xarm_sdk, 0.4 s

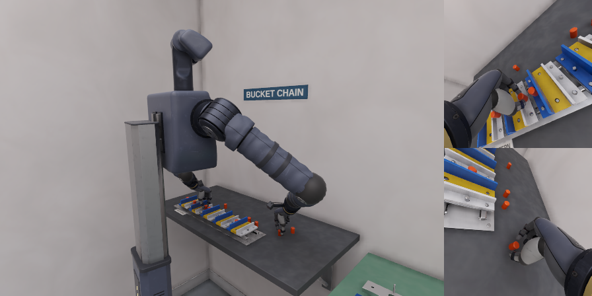R 463 -74 27, 1 3 -100, 33 94 3, 17, tips 15 24 125, 15 70 125, 6 43 74, -10 40 66, -21 39 59. L 274 307 60, 3 1 -100, -98 -19 -3, 5, tips 16 -32 124, 16 -60 126, 7 -44 63, -10 -43 57, -21 -41 52. Base. Camera -323 -890 617, 50 85 -18, 86 -51 -2
right.set_servo_cartesian([462.9, -73.5, 26.5, 178.3, 0.0, 160.5])
right.set_gripper_position(154)
right.move_thumb(15.1, 24.1, 124.9)
right.move_index(14.9, 69.8, 125.2)
right.move_middle(6.3, 43.1, 74.1)
right.move_ring(-9.5, 40.5, 65.7)
right.move_little(-21.3, 39.1, 59.5)
left.set_servo_cartesian([274.4, 307.3, 59.8, -178.2, 0.4, -79.1])
left.set_gripper_position(48)
left.move_thumb(15.6, -31.8, 123.9)
left.move_index(15.5, -60.1, 125.6)
left.move_middle(6.8, -44.5, 63.4)
left.move_ring(-10.1, -42.8, 57.2)
left.move_little(-21.5, -41.3, 51.8)
base.move(0.0, 0.0, 0.0)

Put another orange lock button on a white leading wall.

right.set_servo_cartesian([462.1, -73.9, 25.6, 178.9, 0.1, 161.0])
right.set_gripper_position(54)
right.move_thumb(15.2, 32.5, 124.3)
right.move_index(15.1, 63.0, 125.2)
right.move_middle(6.3, 43.3, 74.4)
right.move_ring(-9.5, 40.5, 65.3)
right.move_little(-21.1, 39.2, 59.4)
left.set_servo_cartesian([274.5, 307.4, 67.0, -178.2, 0.4, -79.1])
left.set_gripper_position(92)
left.move_thumb(15.5, -27.9, 124.0)
left.move_index(14.6, -63.9, 125.8)
left.move_middle(6.7, -44.6, 63.7)
left.move_ring(-10.2, -42.9, 57.1)
left.move_little(-21.5, -41.7, 51.3)
base.move(0.2, 0.0, 0.0)
